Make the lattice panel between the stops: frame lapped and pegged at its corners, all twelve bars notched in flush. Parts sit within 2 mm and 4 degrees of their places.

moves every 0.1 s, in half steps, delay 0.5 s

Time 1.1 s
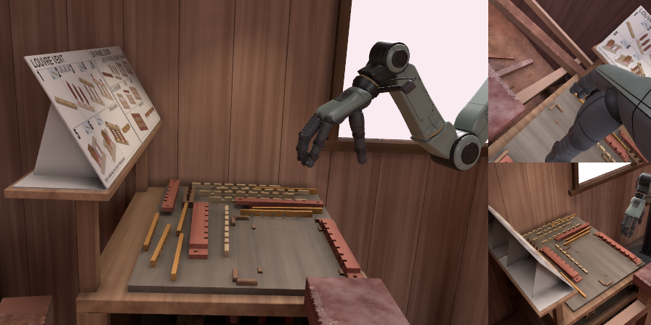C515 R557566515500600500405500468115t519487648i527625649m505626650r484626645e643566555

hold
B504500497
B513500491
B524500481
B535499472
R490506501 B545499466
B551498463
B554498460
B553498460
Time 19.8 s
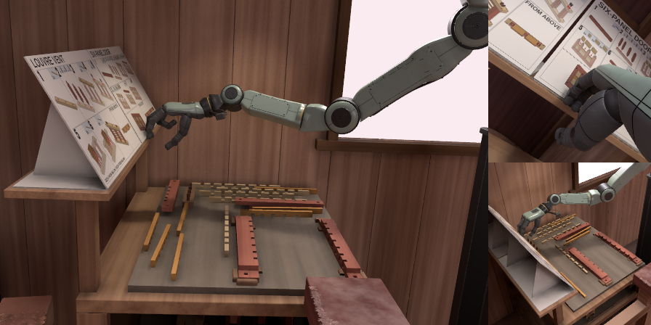C515 R441583617448585497415448495046t520525648i531592650m508587650r487548580e577558600

R483628495i497470499e485528495
R480520503499500498500t500495500i496468500m500504500e500506500
Ri496462499m500506500e498478501
R479522501i496465497
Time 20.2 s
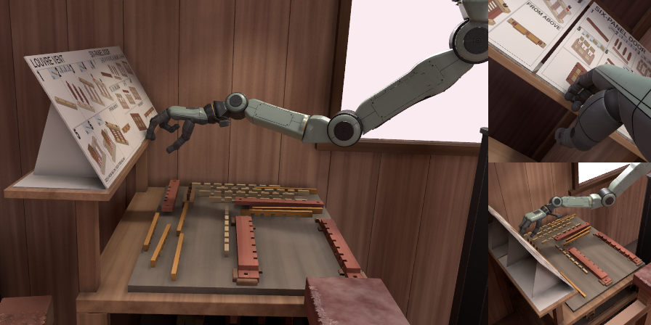C515 R442586617442581495419442496053t520524649i533605650m509588650r487548580e578569600

Rt500498500i497476496m500512503
Rm500513503
Ri498474495m500513502
R497532499503498484500i498474495m500514503
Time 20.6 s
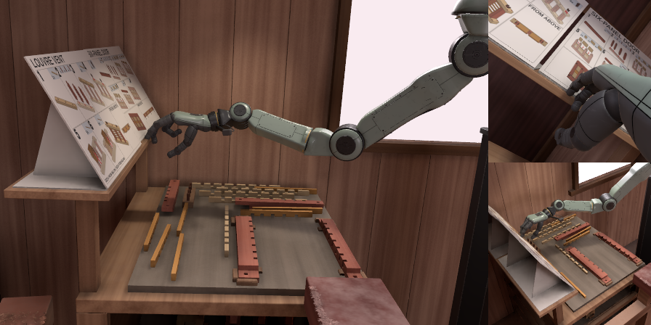C515 R440586618435576493424435498052t520522649i532598651m508587649r487548580e580573600

R506524500505498479500i497473495m500516503
R516518498506500475500m500517503
R528518496507500472500i498473494m500514502
R528516496506500475500i500490497m501507501
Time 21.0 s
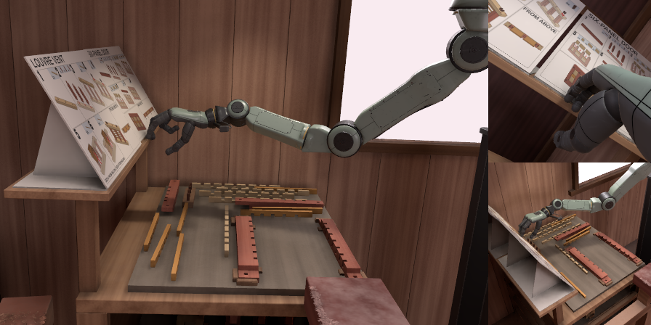C515 R440585617437577494423437498053t520519649i531596651m508586648r487548580e579572600

R521496499505500483500i502517503m500496500
R515496499502500489500i502522504m500491499
R506498500i501516503m500491499
Rm500495499
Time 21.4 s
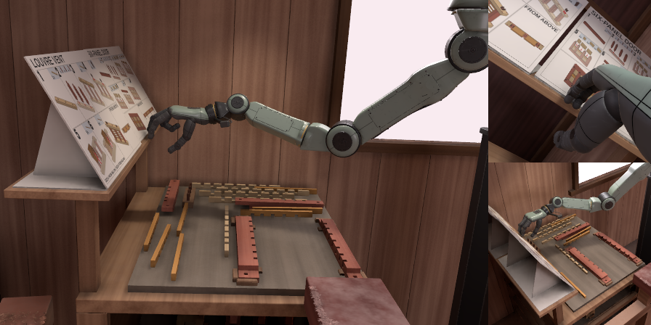C515 R442585618443582496418443496053t520519649i529586650m508597650r487548580e579572600

R500502500
Ri500501500m500499500
R502504499
R500514500e500516500
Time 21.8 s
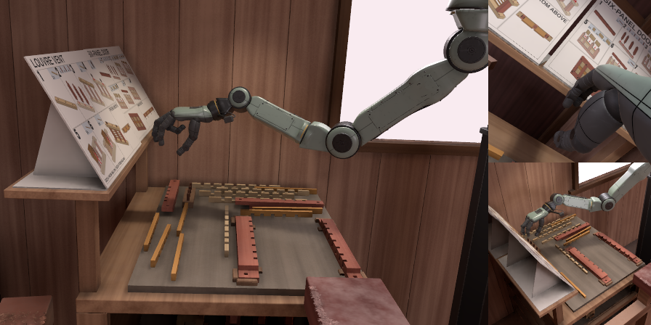C515 R448586618454589498411454495054t520519649i530586649m508599651r487548580e579572600

R500530500e498532501
R498544501e500542500
R498552501e502544499
R500550500e502544499
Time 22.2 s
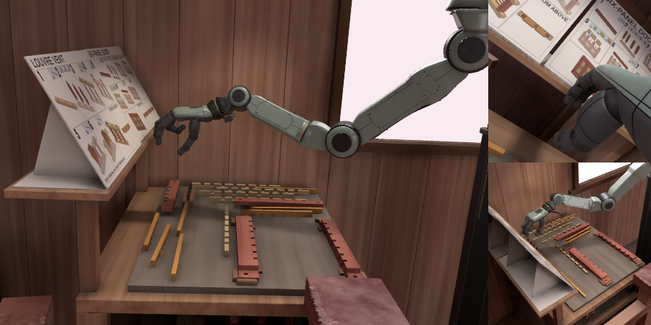C515 R448587617455589498411455495055t520519649i530593650m508594650r487548580e579572600

R502544499e502542499
R502540499e500540500
R500540500e500540500
R500540500e500540500
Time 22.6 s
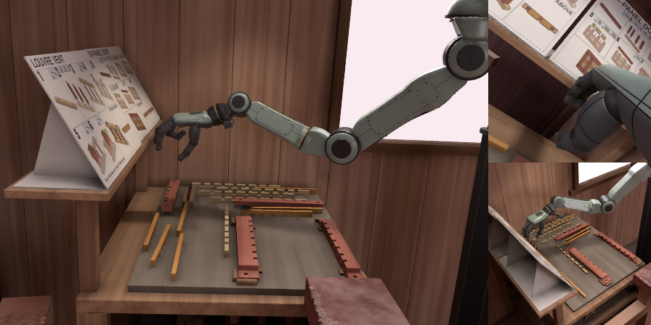C515 R448594618455589498411455495056t520519649i530593650m508594650r487548580e579581600

R500540500e500540500
R500540500e500540500
R500536500e500540500
R500526500e498536501
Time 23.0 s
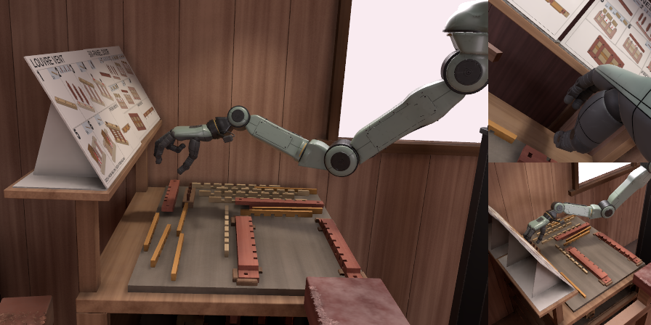C515 R448604617455589498411455495056t520519649i530593650m508594650r487548580e580590600

hold
hold
hold
hold
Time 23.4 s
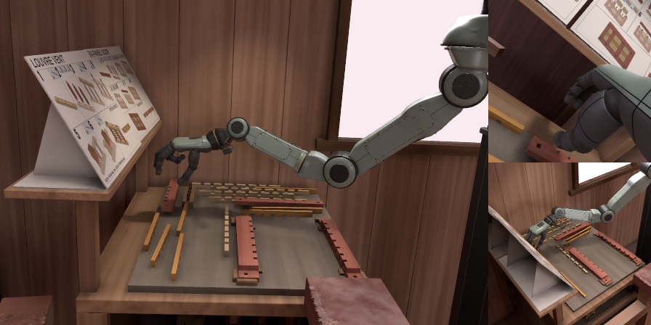C515 R448612618455589498411455495056t520519649i530593650m508594650r487548580e580597600

hold
R491518499501498502500t500501500i500499500m500498500
R480532497499498504500t500505500i500495500m500495500
R471544497500500506500m500495500
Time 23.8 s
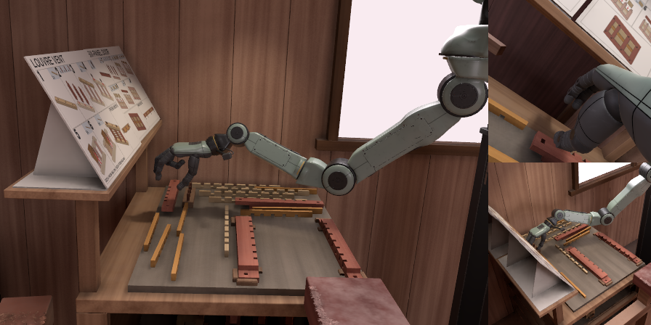C515 R448615618455589498411455495056t520519649i530593650m508594650r487548580e579601600

R470546498500500506500t500501500i501500500m500499500
R476538498500500506500t500508499i500497499m500496499r500500498
R485526499499500504500t499500500i500499500m500499500r499500500
R494514500499500503500t500502500i500498500m500498500
